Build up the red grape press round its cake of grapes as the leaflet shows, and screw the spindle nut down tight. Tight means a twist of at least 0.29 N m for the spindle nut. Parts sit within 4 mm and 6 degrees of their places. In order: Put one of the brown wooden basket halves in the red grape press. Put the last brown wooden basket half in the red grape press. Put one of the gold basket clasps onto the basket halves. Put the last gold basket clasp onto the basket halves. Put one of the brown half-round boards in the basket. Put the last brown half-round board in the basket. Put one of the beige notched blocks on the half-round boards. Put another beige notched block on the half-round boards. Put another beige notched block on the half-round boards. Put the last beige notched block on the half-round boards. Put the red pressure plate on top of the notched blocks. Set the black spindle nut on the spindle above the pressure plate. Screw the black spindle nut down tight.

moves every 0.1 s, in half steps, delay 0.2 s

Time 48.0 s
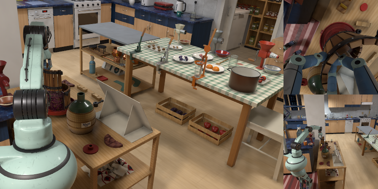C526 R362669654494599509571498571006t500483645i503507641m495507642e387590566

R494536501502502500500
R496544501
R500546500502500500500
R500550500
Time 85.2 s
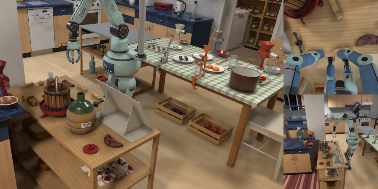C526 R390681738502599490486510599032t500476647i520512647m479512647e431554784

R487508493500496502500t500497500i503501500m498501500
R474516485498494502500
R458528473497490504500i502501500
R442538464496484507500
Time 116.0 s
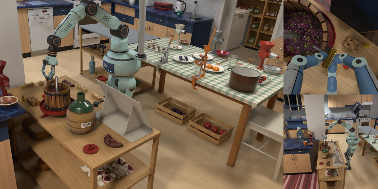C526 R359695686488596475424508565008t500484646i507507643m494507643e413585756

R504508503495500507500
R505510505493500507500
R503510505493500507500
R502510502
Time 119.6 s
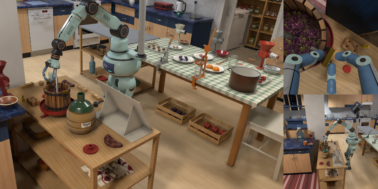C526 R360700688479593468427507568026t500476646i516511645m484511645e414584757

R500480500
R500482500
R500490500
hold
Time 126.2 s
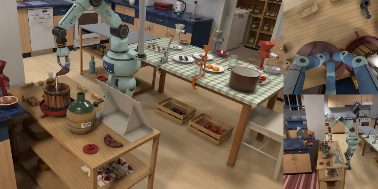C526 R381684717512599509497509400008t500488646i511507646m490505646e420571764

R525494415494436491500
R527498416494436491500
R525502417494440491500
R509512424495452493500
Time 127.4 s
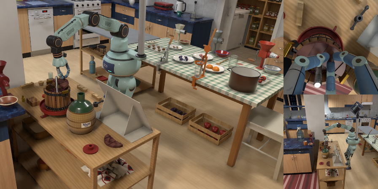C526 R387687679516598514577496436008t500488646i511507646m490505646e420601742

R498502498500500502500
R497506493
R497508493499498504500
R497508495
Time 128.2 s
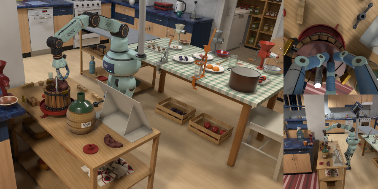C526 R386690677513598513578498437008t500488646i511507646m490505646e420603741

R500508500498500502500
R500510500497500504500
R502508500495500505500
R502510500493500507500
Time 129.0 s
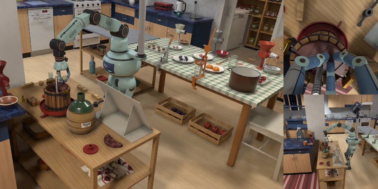C526 R386695678506600506578499437008t500488646i511507646m490505646e422597743

R504510503493500507500
R504510503495500505500
R504508503497500504500
R502510502497500504500
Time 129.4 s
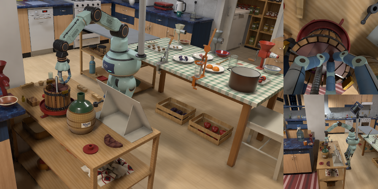C526 R387697678502600502578499437008t500488646i511507646m490505646e423593744

R500510502
R502510500498500502500
R502510500
R500510500
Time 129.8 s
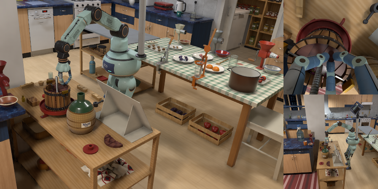C526 R387699679500600500578500437008t500488646i511507646m490505646e423592744

R500512502
R500512500
R500510500
R500500500
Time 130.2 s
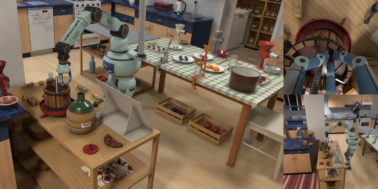C526 R387702679500600500578500437008t500488646i511507646m490505646e423593744

hold
Ri486489491m515493491
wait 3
Rt500512494
Rt500506497i493495496m507497496
Rt500499500i500500501m499500500
Rt500498500i502501500m498501500
R500500500t500497500i503502500m498502500
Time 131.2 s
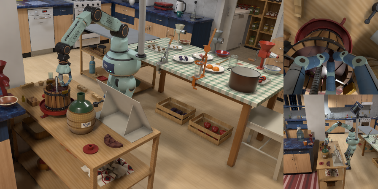C526 R387702679500600499578500437009t500488646i512507646m490506646e423593744

hold
Rm499501500
hold
Ri503501501
R502498500
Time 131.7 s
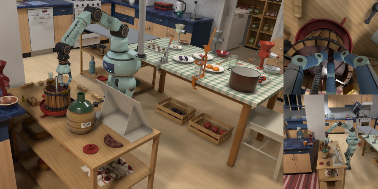C526 R387702679500600499578500437014t500484646i513508645m487508646e423593744

R502494500i504501501
R500492500
R498494498i500500501m498501500
R498494498t500499500i499500500
R500490500
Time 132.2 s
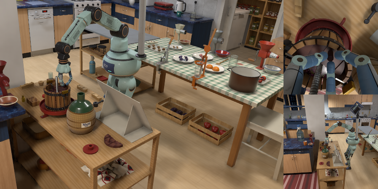C526 R387701679500600499578500437017t500484646i516509646m487508646e423593744

R500486500
R500484500
R500488500
hold
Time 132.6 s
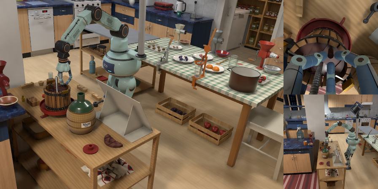C526 R387698678500600499578500437018t500483646i515508646m486509646e423592744

hold
R502498502t500499500
R503490507
R507480514
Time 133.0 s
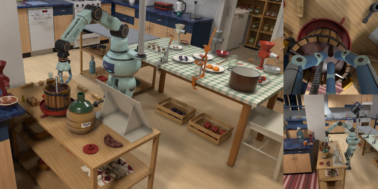C526 R387697679500600499578500437018t500483646i515508646m485509646e424591745

R519480530
R528486546
R526488544
R518492532
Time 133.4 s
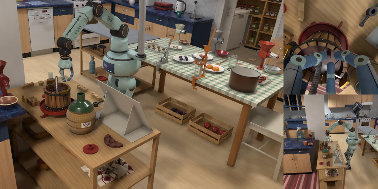C526 R390694684500600499578500437019t500482646i515508646m485509646e425585747

R509496516
hold
hold
hold
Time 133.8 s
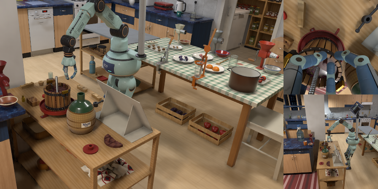C526 R393692689500600499578500437019t500482646i515508646m485509646e427578751

B500502500
B500506500
B500510500
B500514501
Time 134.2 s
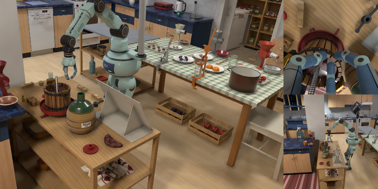C526 R394692689500600499578499437019t500482646i515508646m485509646e428578751

B500518501
B499521501
B499524500
R502500500 B500527500
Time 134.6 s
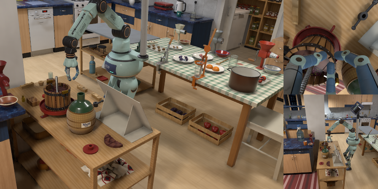C526 R399692684500600499578500437019t500482646i515508646m485509646e432579747

B500530501
B500532502
B499534501
B499536501
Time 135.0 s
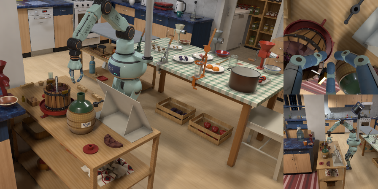C526 R408692675500600499578500437019t500482646i515508646m485509646e441578739

B499537501
B500537501
B500537501
B500537501
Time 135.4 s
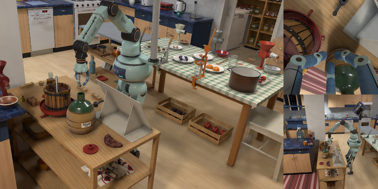C526 R421692664500600499578500438019t500482646i515508646m485509646e452578728

B499537501
B499535501
B499534501
B500532501
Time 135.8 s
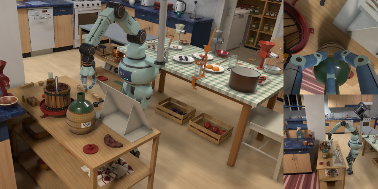C526 R433692653500600499578500438019t500482646i515508646m485509646e465578717

B500529501
B500526501
B500524501
B499521501
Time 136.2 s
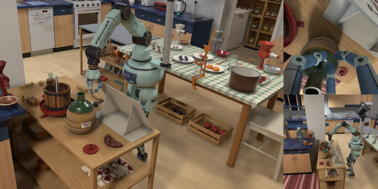C526 R443692643500600500579500438019t500482646i515508646m485509646e475578707

B499517501
B500513500
B500509500
B500505500
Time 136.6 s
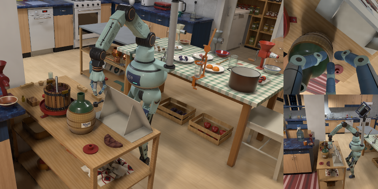C526 R450692637500600500579500438019t500482646i515508646m485509646e482578700

hold
hold
R500504490500510500500t500496500i504502500m496502500
R502510478498522500500
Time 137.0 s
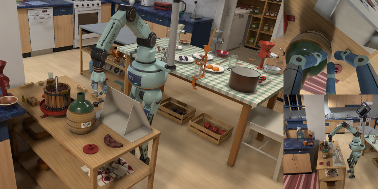C526 R451692636500600499579500438019t500482646i515508646m485509646e484578698

R505518462496538499500
R508522449496552501500
R508526440494558501500
R508530436494562501500
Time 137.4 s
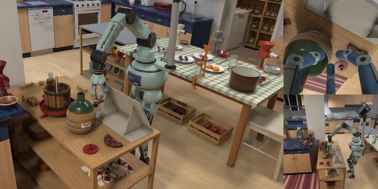C526 R452695630500600498563498422026t500479646i518510646m482510646e484582696

R508530436494566501500
R510530437492566500500
R514530440492564500500
R518532442492566498500
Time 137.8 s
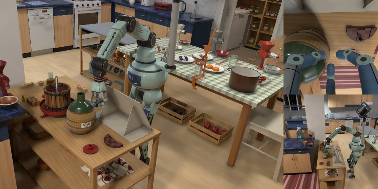C526 R454701616498600495519496402027t500479646i519510646m482511646e485593688

R521534447492566498500
R522536451492566500500
R525538454492566500500
R529538457490566498500
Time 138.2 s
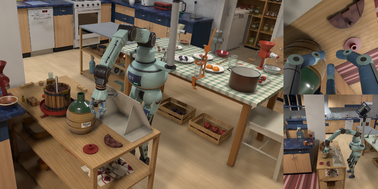C526 R458709603495600492470491405027t500479646i519510646m482511646e488605681

R534540460490566498500
R538542465490566498500
R541544469490564498500
R542544474488562498500
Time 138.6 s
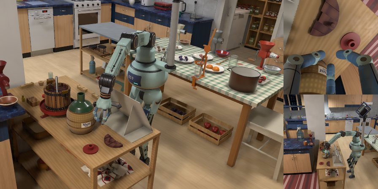C526 R466719593491599490423487437027t500479646i519510646m482511646e494620675

R541546478491558496500
R534548482493548496500
R522544490494530499500
R509534496496512499500
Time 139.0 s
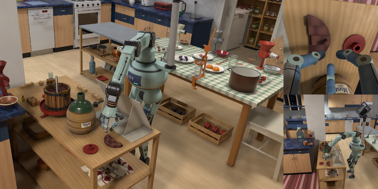C526 R474727589489599489405486472027t500479646i519510646m482511646e498627673

R502518498
R500508500500500500500
hold
hold
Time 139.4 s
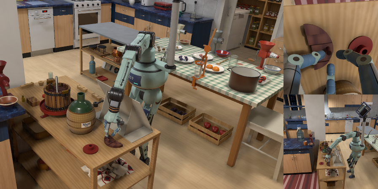C526 R476733588488599488403486481027t500479646i519510646m482511646e500634672

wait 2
R498514500
R498530502498498502500t500504500i496498500m504498500
R500536502
R500530500m504498500
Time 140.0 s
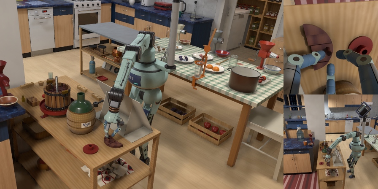C526 R476735588488599488403486481027t500479646i519510646m482511646e500636672

R500518500t500504500i496498500m504498500
Ri496498500m504498500
Rt500504500i496498500m504497500
Rt500504500i496498500m504497500
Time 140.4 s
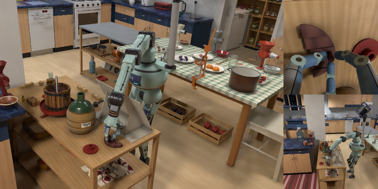C526 R476741588488598487403485481018t500483646i515508646m486508647e500641673

Rt500502501i499500500m504497500
Rt500502499i496498498m504498498
Rt500507496i490494494m510494494
Rt500508495i488493493m512493492
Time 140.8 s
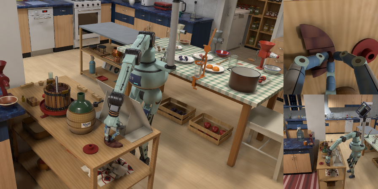C526 R476741588487598487403485481011t500486647i512507647m489506648e500641673

Rm511494493
hold
R500496500
R500482500
R500462498
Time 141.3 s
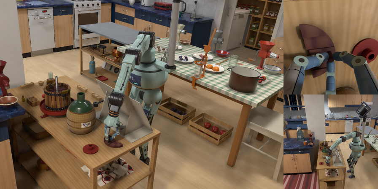C526 R476741588488598487403485481009t500487646i512506646m490506646e500641673

R500434498
R500412500500500502500t500509496i488493493m511494493
R500396502t500510495i487492492m513493492
R498390502500500502500t500511494i485492491m515492491
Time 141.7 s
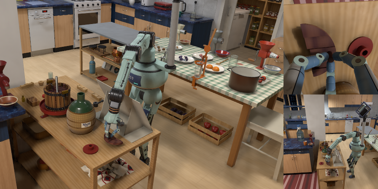C526 R476733588487598487403485481009t500487646i511506646m490505646e500632672

R491388506498500502500
R479390514498500502500i485492491
R463396521500500502500
R451404529500500502500
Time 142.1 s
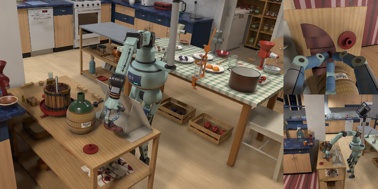C526 R475709588486598485403483481009t500487646i511506646m490505646e500612675

R437414539500500502500
R430426543500500502500
R424432546499500504500
R419436549
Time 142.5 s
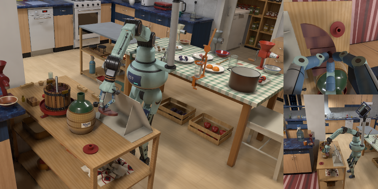C526 R464688594484597483404481481009t500487646i511506646m490505646e496594683

R417440551500500502500
R419444551498500502500
R417446551
R414452552499502504500
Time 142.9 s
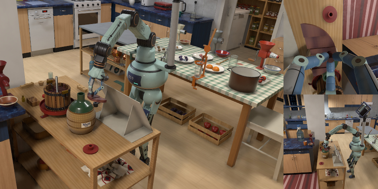C526 R446673605482597482404479481009t500487646i511506646m490505646e489584692

R408460555
R408470555497500504500
R407476557
R405484559500500502500
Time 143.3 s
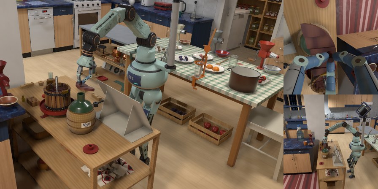C526 R424662618480596480405476482009t500487646i511506646m490505646e480577702

R405494559499500504500
R405502559
R405508559497500504500
R405516559
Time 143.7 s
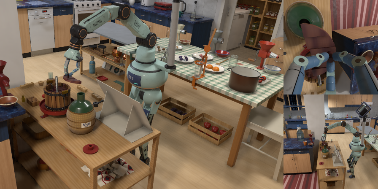C526 R406659629479595478405475482009t500487646i511506646m490505646e473578707

R407520557497500504500
R407524557
R409530557
R417538551499500504500t500511494i486491492m515492490
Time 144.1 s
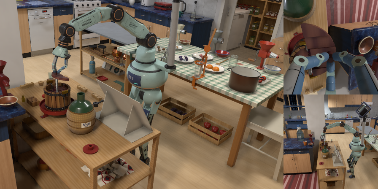C526 R385662641477594477406473482009t500487646i511506646m490505646e462583712

R440558537497500504500
R466574526497500504500
R494576521
R516566523
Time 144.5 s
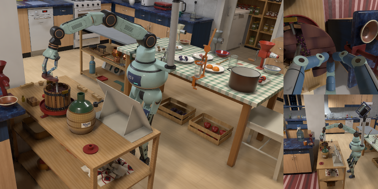C526 R367672652476594475406471482009t500487646i511506646m490505646e452594716

R524544523
R520524520
R512512511
R504504503
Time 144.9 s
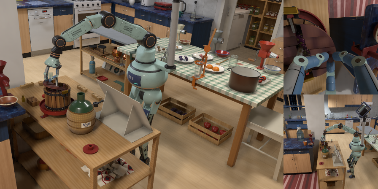C526 R368686657474593475406470483009t500487646i511506646m490505646e451594717

hold
hold
hold
R499502504501500496500
R499506506504502493500
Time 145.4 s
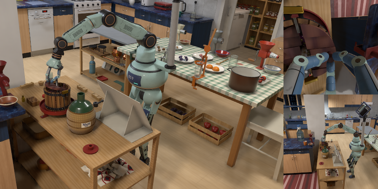C526 R369688658475593475406470483009t500487646i511506646m490505646e451593717

R499510506504502493500
R499510506504500493500
R499510504
R500510500500500498500
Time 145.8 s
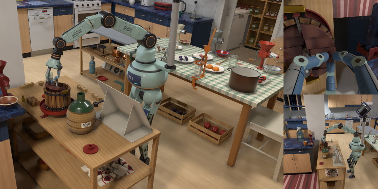C526 R369689660479595477405475483009t500487646i511506646m490505646e450596717

R500512500
R500512500
R502510500
R502508500500500498500
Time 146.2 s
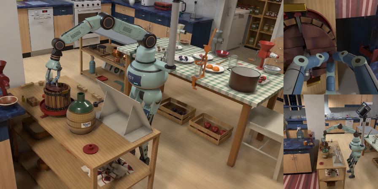C526 R369691660480595477404476483009t500487646i511506646m490505646e449598717

R500508500503500496500
R498508500505500495500
R498510498507500493500
R497510495510500492500
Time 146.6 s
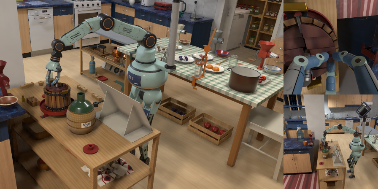C526 R369693660482596478404478483009t500487646i511506646m490505646e448599717

R497510495510500492500
R495510495507500493500
R495510497505500495500
R496510497505500493500
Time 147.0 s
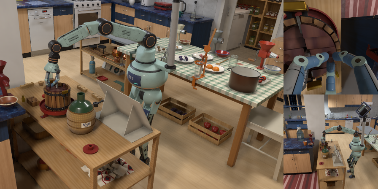C526 R369696659487598485403484481009t500487646i511506646m491505646e446608714

R498510498505500495500
R500512500505500497500
R500510500t501512494i485492492m514493492
R500510498500500498500
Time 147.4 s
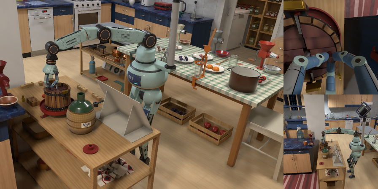C526 R368698659492599489403489480009t500487646i511506646m491505646e444618713

R500512498500500498500
R498512500
R500512500
R500510500
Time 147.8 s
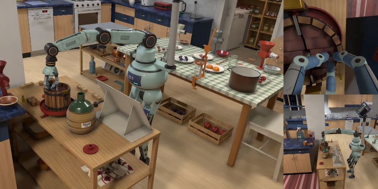C526 R368701659493599490402491480009t500487646i511506646m490505646e444624712

R500510500
R500512500
R500500500
hold
